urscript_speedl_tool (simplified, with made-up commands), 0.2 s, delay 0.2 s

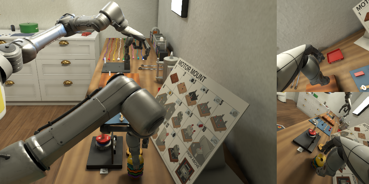R -3 460 593, 0 100 3, -3 -3 100, 57, tips 13 14 134, 26 87 135, 7 88 135, -11 43 71. L -2 331 1174, 2 100 0, -98 2 -21, 63, tips 12 -11 134, 26 -90 135, 7 -91 135, -11 -43 71. Base. Camera 536, 1 40 92, 100 -2 0

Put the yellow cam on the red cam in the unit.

right: speedl(in_tool([-0.001, -0.002, 0.002, 0.00, 0.00, 0.00]), a=5)
right: rq_move(123)
right: set_thumb([0.000, -0.010, 0.002])
right: set_index([0.000, 0.011, 0.000])
right: set_middle([0.000, -0.006, -0.002])
right: set_ring([0.000, 0.000, 0.008])
left: speedl(in_tool([0.000, 0.000, 0.000, 0.00, 0.00, 0.00]), a=5)
left: rq_move(99)
left: set_thumb([0.000, 0.000, 0.000])
left: set_index([0.000, 0.000, 0.000])
left: set_middle([0.000, 0.000, 0.000])
left: set_ring([0.000, 0.000, 0.000])
set_base([0.000, 0.000, 0.00])
